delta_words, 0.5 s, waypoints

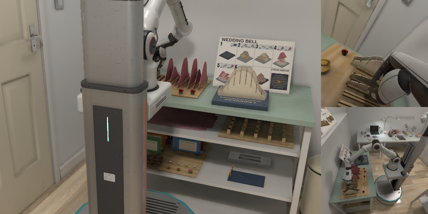R -16 530 2077, -8 100 1, -90 -8 43, 1, tips 22 50 176, 23 83 178, 9 62 105, -14 57 94, -30 55 84. Base. Camera 1372, 1 35 94, 100 -2 0

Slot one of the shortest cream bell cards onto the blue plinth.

R right 1 down 19 away 1 tipaway 0 open 1t500501500i500500500m500500500r500501499l500500500 B500500500
